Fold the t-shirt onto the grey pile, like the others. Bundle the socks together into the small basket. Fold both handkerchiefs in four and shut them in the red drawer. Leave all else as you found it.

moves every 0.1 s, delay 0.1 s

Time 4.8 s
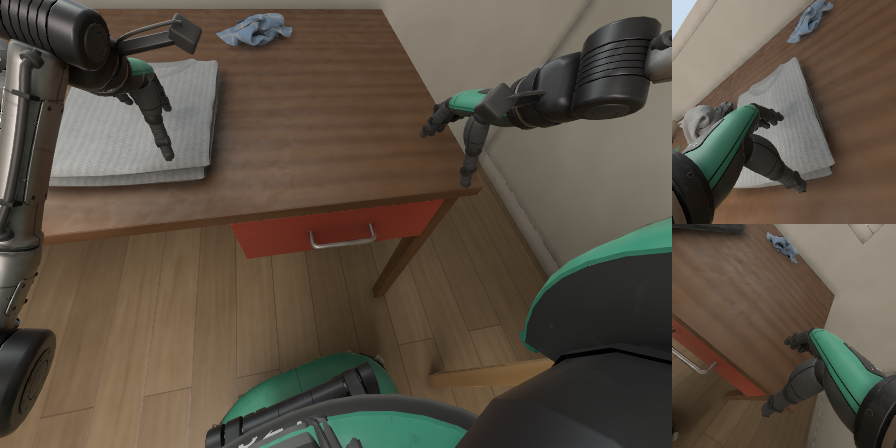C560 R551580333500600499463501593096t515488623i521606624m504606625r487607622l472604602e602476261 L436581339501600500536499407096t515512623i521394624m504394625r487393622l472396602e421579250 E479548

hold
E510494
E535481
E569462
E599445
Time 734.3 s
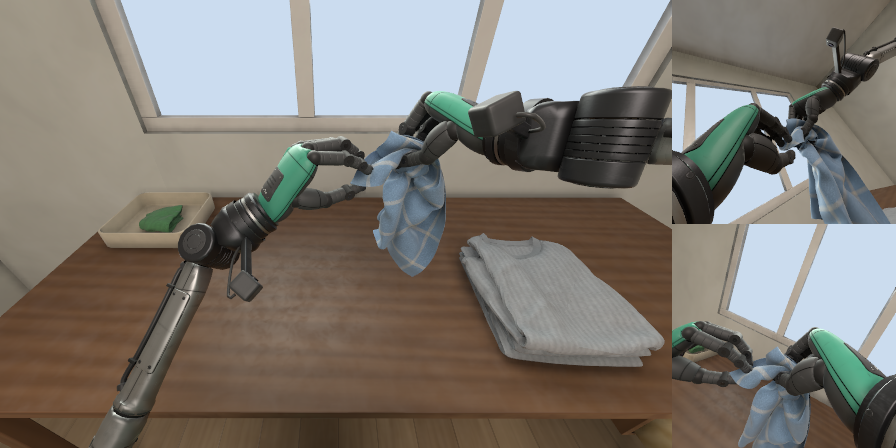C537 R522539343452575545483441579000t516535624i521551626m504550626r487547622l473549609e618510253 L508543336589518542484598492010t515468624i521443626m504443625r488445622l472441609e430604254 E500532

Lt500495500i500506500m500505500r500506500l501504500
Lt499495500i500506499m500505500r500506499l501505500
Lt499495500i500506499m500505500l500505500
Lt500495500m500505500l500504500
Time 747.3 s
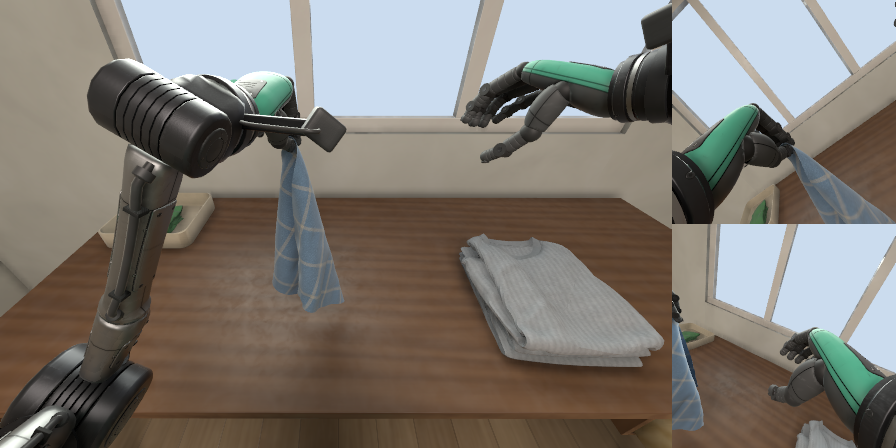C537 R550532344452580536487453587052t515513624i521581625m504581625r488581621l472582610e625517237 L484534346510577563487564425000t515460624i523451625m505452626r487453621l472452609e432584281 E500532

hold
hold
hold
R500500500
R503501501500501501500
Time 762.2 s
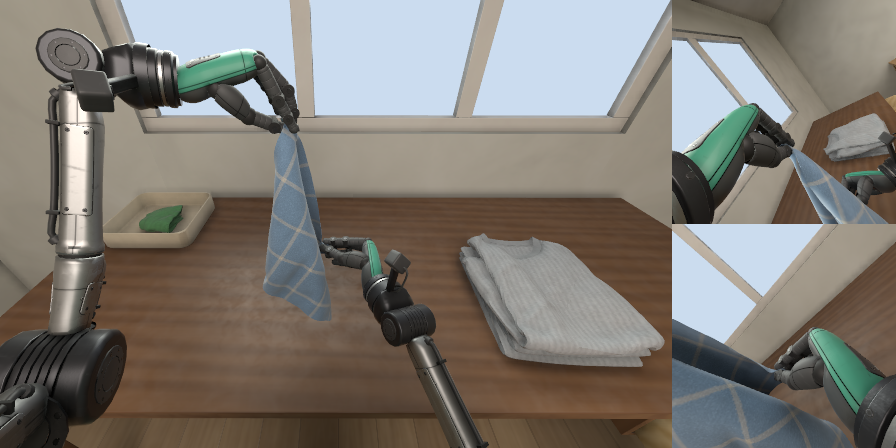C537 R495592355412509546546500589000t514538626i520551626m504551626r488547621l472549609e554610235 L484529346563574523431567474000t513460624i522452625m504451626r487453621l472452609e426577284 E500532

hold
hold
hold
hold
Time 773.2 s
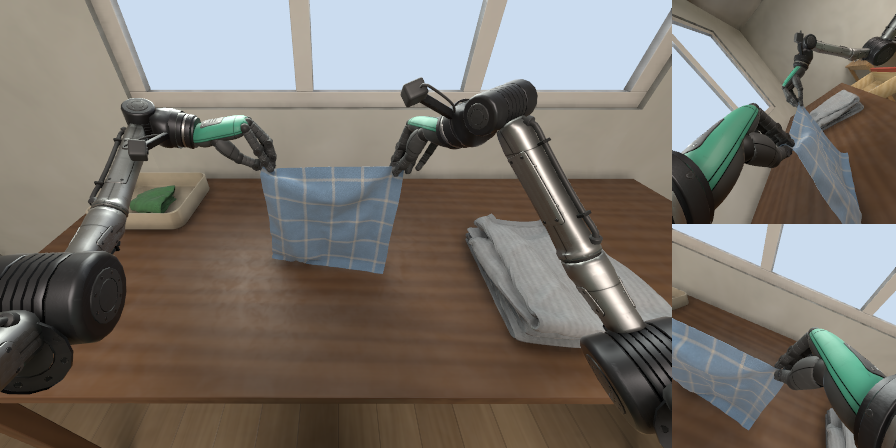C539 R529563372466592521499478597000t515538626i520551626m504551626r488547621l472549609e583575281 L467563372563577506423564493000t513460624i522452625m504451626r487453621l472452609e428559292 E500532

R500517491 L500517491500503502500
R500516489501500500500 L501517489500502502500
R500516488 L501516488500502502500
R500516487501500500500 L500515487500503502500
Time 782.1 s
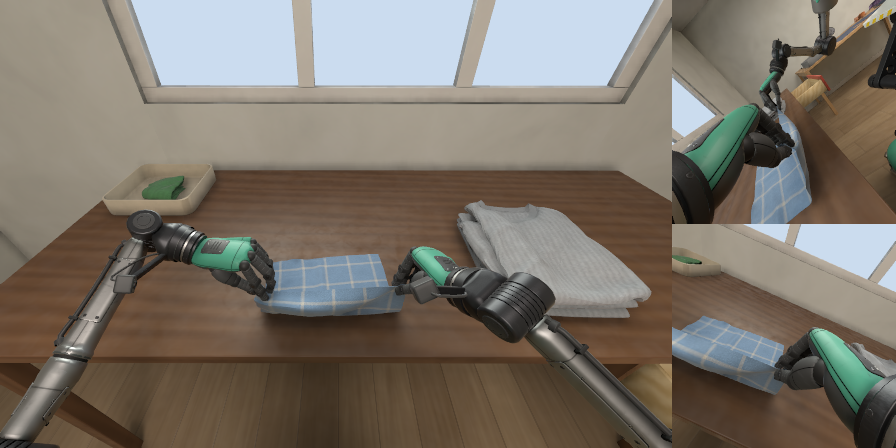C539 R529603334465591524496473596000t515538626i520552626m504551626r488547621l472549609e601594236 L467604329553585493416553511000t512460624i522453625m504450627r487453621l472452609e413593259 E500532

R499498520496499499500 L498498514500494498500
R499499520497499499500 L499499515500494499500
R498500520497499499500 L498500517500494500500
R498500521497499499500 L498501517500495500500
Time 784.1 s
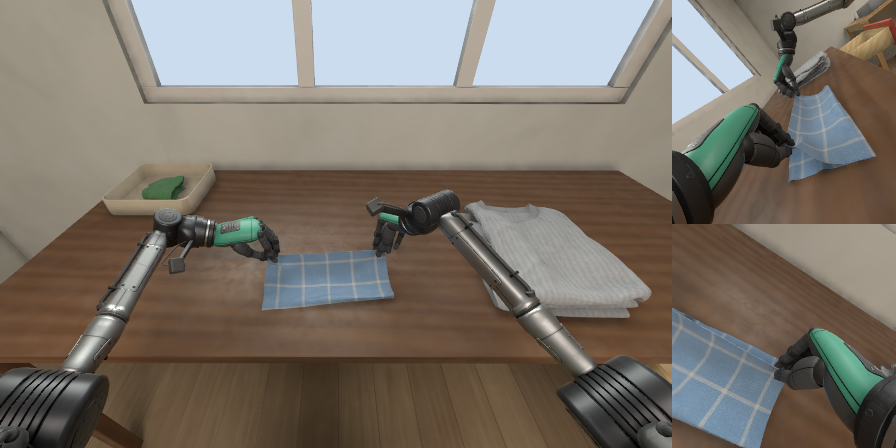C539 R525618371478597495489502599000t515539625i520552626m504551626r488547621l472549609e578586275 L463617364550586513417551478000t513460624i522452625m504450627r487453621l472452609e422586273 E500532

R499515506 L499512506500497502500
R499510504498500499500 L499508504
R500506501 L500504502
L500501500
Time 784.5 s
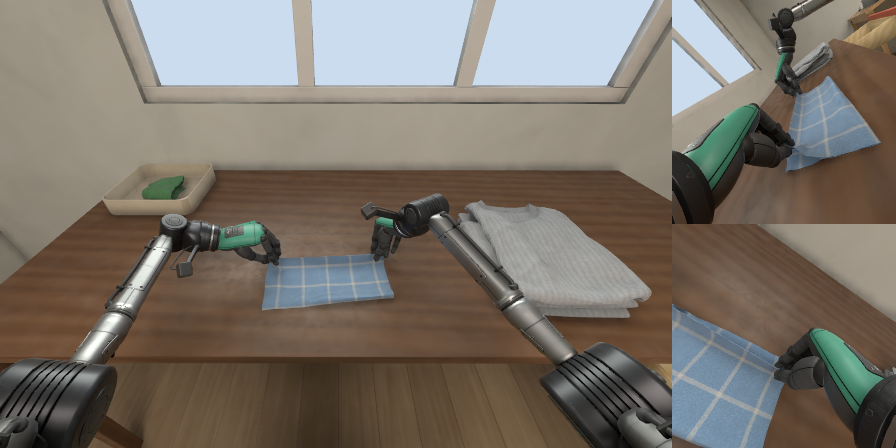C539 R525624374480598491488507599000t515539625i520552626m504551626r488547621l472549609e574584278 L463622366548586514417550476000t513460624i522452625m504450627r487453621l472452609e423585275 E500532

R500500500
hold
hold
hold
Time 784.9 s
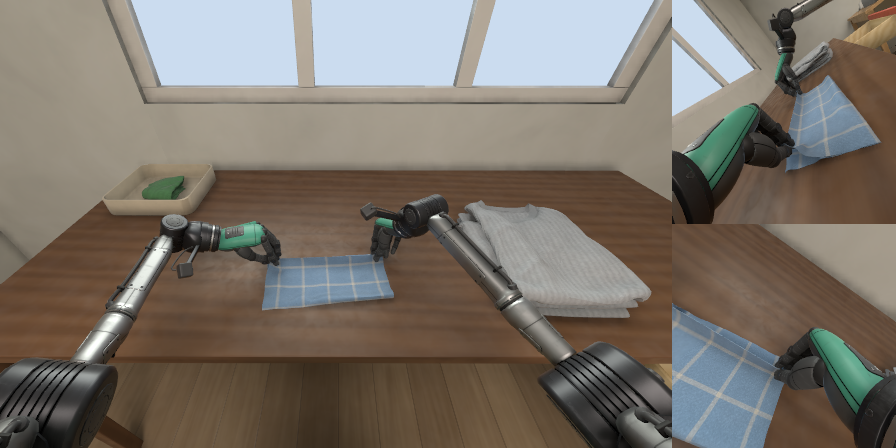C539 R525624374480598491488507599000t515539625i520552626m504551626r488547621l472549609e574584278 L463622366548587514417550476000t513460624i522452625m504450627r487453621l472452609e423585275 E500532

hold
hold
hold
hold
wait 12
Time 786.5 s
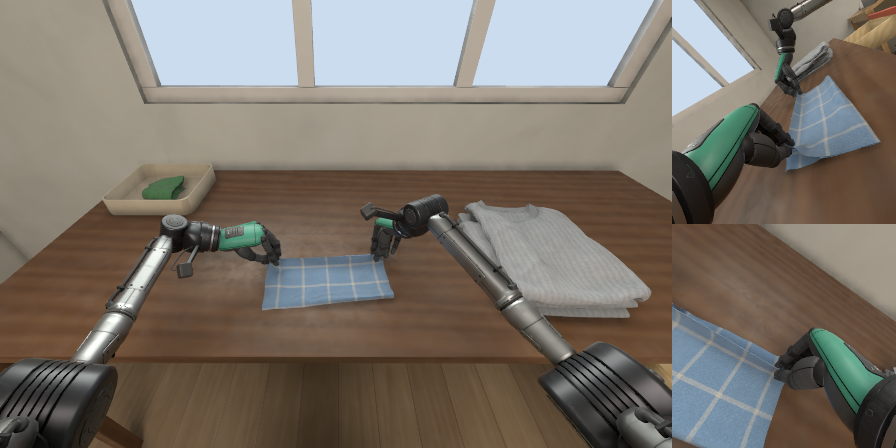C539 R524624374480598491489507599000t515539625i520552626m504551626r488547621l472549609e574584278 L463622366548587514417550476000t513460624i522452625m504450627r487453621l472452609e423585275 E500532

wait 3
R500499501t502517494i500490497m500496498r499501500l500501500 L500500501t503486495i498507497m500505497r500498501l500498500
R500499502t501506497i501500499m500504499r499509501l498507501 L499500501t503497498i499497500m499496498r499490501l498491501
R500500504t500490499i500514501m500513500r499521502l498516501 L498499501t502511500i500484502m499485499r499483502l499480501
R499500505t500483499i499516500m500517500r499521500l500522500 L498499501t502519501i500478501m500481500r500474501l500479500
R499499505t500482500i499520499m500514500r501515499 L498500501t502520501i499480500m501486500r501483500l501487500
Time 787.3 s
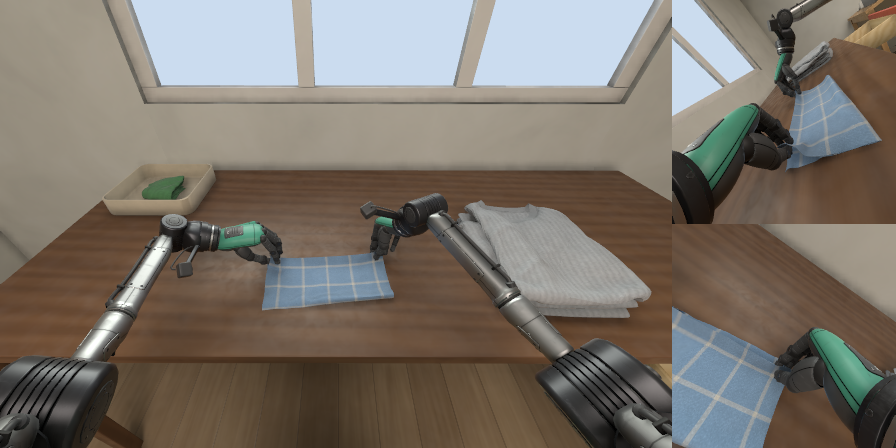C539 R524624375480598491489507599007t515536624i521557627m504559625r487561623l471560610e573584278 L462622367548587514417550476007t514464624i522443626m503441625r487441623l471438610e423584276 E500532

R500500505t500489500i500512499m500510500r501508499 L498500501t500511501i499489499m501491500r501491498l501492499
R500500505t500496500i500506499l501504500 L498499501t500503500m500496499
R499499506 L498499501
R499499506l500502500 L498500501
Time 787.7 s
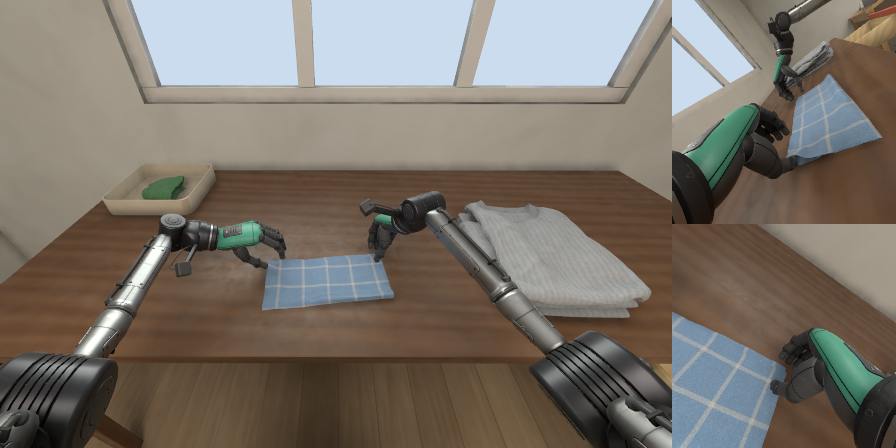C539 R524624377480598491488507599036t515521624i521572625m504571626r488573622l472573609e571582280 L461622367548587514417550476035t515479625i521428625m504429625r488427621l472426609e423583276 E500532

R499500505t500501500 L498500501
R500500504 L499500501
R500499503 L499500501
hold
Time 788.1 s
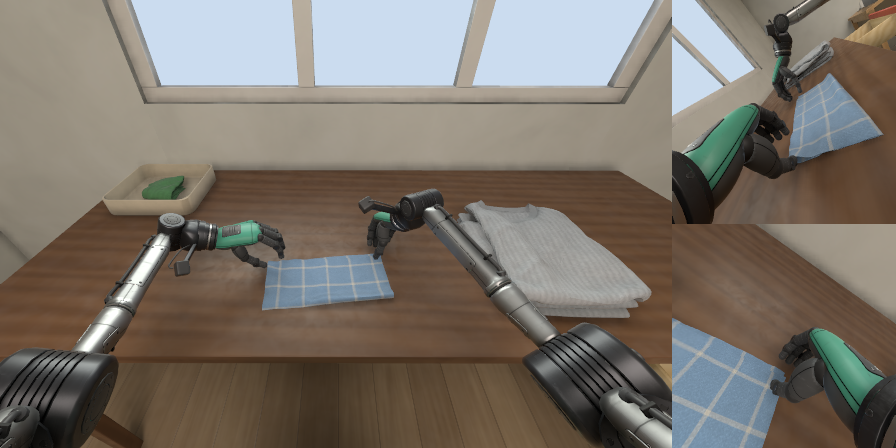C539 R524624379480598491489507599035t515522624i521572625m504572626r488573622l472575609e570581282 L461622368548587514417550476035t515478625i521428625m504428625r488427621l472426609e424582277 E500532

hold
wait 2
R499499503501501500500 L494498500499499501500
R499498506502501500500 L489496501
R499495507503500500500 L486493501499500502500
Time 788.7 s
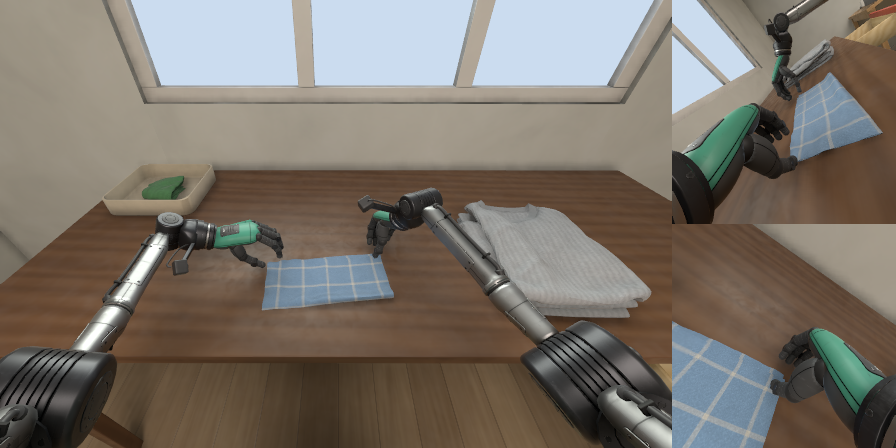C539 R524624381480598492489506599035t515522624i521572625m504572626r488573622l472575609e569580282 L459622368547587514417549475035t515478625i521428625m504428625r488427621l472426609e423582277 E500532

R499493506503500500500 L487490501499501504500
R501490503504500500500 L492489500499501505500
R503488500506500501500 L499488499499502505500
R505486498506500501500 L501486498499503505500
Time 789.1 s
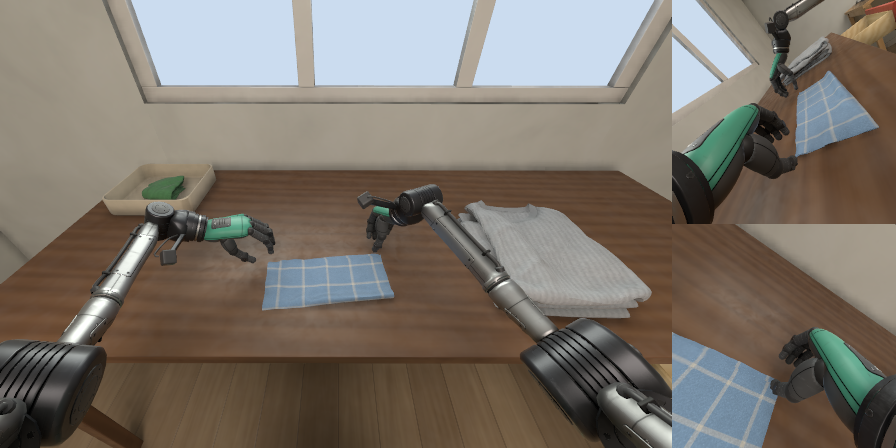C539 R524620383480598497489501599035t515522624i521572625m504572626r488573622l472575609e569580283 L455618368542590512414544475035t515478625i521428625m504428625r488427621l472426609e421580278 E500532

R506485497506500501500 L501485497499502505500
R508483497506500500500 L501485497498502505500
R510482496505500500500 L501484496498503505500
R512479495505500501500 L502482495499503505500
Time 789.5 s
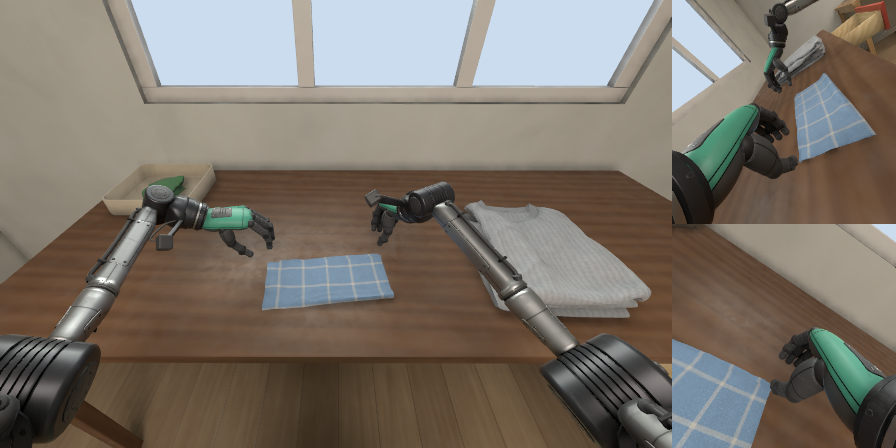C539 R527614382479598506489491599035t515522624i521572625m504572626r488573622l472575609e574582279 L455612367536593509410537478035t515478625i521428625m504428625r488427621l472426609e419578279 E500532

R514477493505500501500e520500492 L502482494499502505500
R516475491506500501500 L502481494499502505500
R516474491505500501500 L503480493499503505500
R514478491504500500500 L503482494499502504500
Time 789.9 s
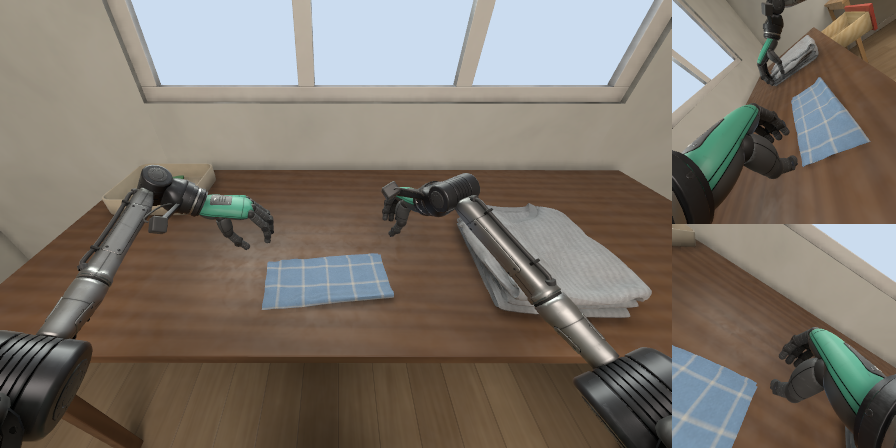C539 R533603379478596515490483598035t515522624i521572625m504572626r488573622l472575609e582582276 L455604365529596506406529481035t515478625i521428625m504428625r488427621l472426609e417577279 E500532

R511484493503500500500 L502487495499501503500
R506492496
hold
L500500500
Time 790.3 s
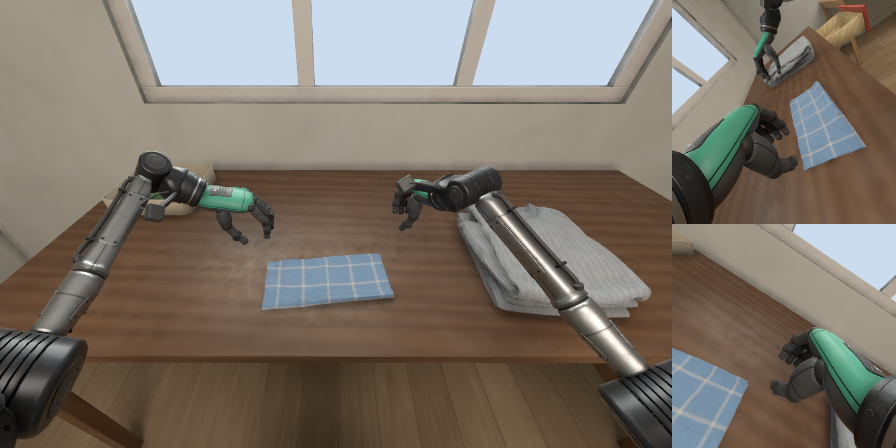C539 R537598377478596518490479597035t515522624i521572625m504572626r488573622l472575609e587582273 L456600363525597505405526482035t515478625i521428625m504428625r488427621l472426609e416576279 E500532

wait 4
L500499499
hold
hold
hold
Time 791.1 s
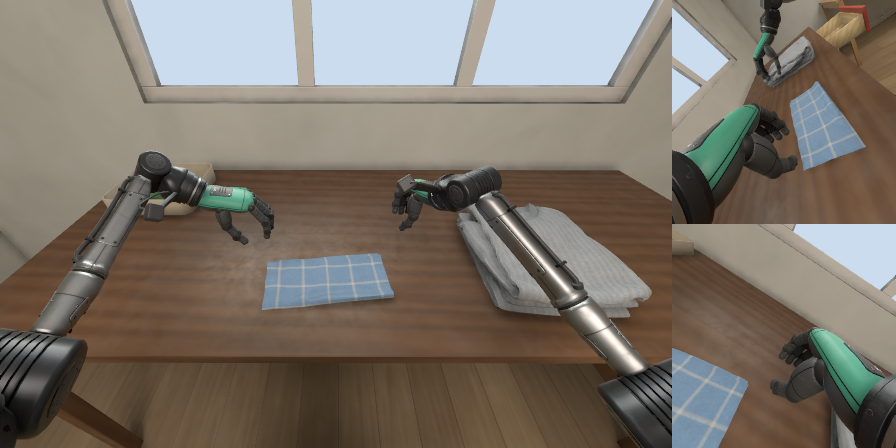C539 R537598377478596518490479597035t515522624i521572625m504572626r488573622l472575609e587582273 L456600363525597505405526482035t515478625i521428625m504428625r488427621l472426609e416576279 E500532

R497500498500496500500t500494500i500505500m500506500r500505500l500505500 L498498499500499500500
R493500495500492499500t500489500i500511500m500511500r500511500l500509500 L495495498500497499500
R489501493500488498500t500488500i500511500m500511500r500511500l500511500 L492493496500494499500
R486502491500485497500 L491491494501492498500
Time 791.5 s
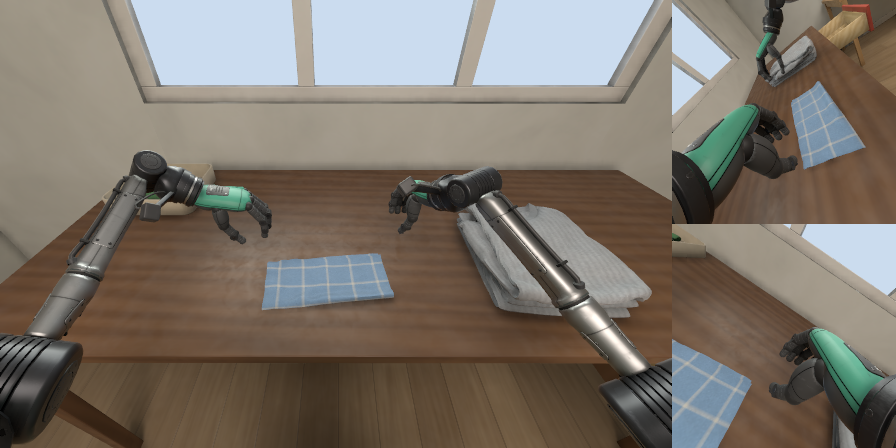C539 R535598376477596516482480596050t515515624i521580625m504580626r488580622l472582609e587582273 L454598362526596506406526479035t515478625i521428625m504428625r488427621l472426609e415577278 E500532

R485503490499483497500 L490491493501491498500e486507485
R484503491499483497500 L490490493501491498500
R484503492500483497500 L491491494501491498500
R484505491499483497500 L492492494500492498500
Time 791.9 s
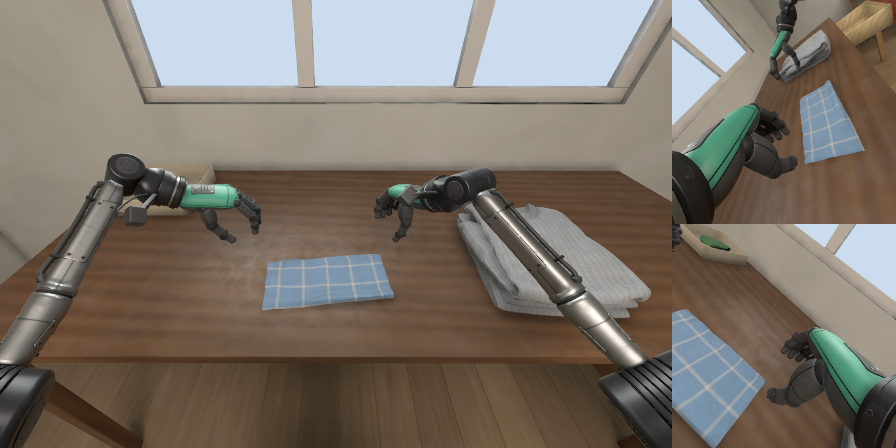C539 R528599372479597510458482589060t515509624i521584625m504584626r488585622l472587609e587581274 L450595360527596511410529467035t515478625i521428625m504428625r488427621l472426609e410580272 E500532

R484505491499483497500 L492491493500492498500
R484505492499483497500 L492491493501492499500
R484506492499483497500 L492492492501491499500
R484505492500483497500 L493492493501491498500
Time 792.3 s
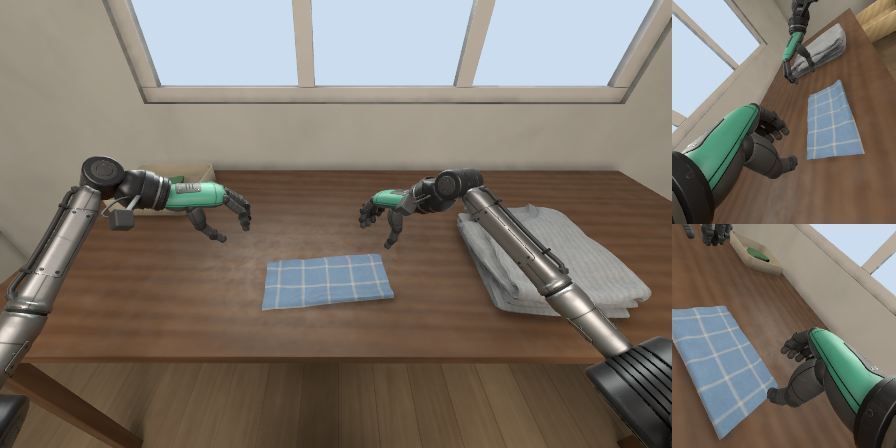C539 R521602368482598503436485575060t515509624i521584625m504584626r488585622l472587609e585579277 L447591357527595515416531456035t515478625i521428625m504428625r488427621l472426609e406583266 E500532

R483506493500483497500 L494492492500492498500
R483507493499483497500 L494492492500492498500
R483507493500483497500 L494493492501492498500
R484507493501483497500 L495493492502492499500
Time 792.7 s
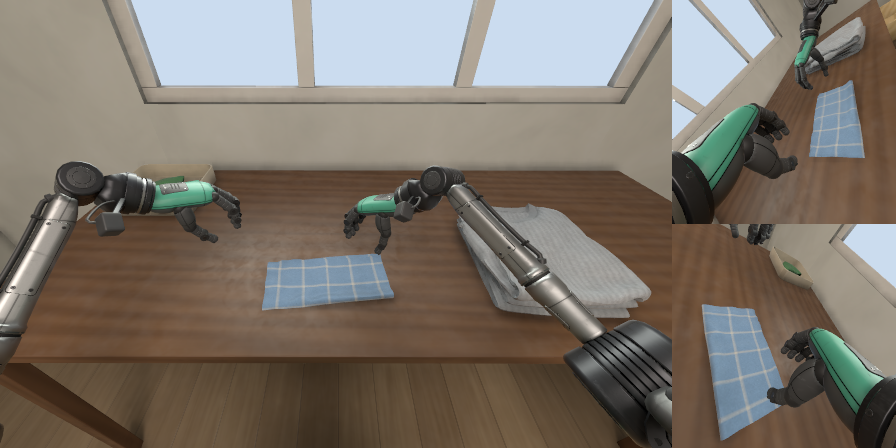C539 R514605365486599499418489556060t515509624i521584625m504584626r488585622l472587609e580577281 L444588354528594520423534446035t515478625i521428625m504428625r488427621l472426609e403585260 E500532

R484508493501483497500 L495493492501491499500
R483509494501483497500 L496493491501491498500
R482510494501483497500 L495493491502492498500
R482511494502484497500 L496494491502492499500
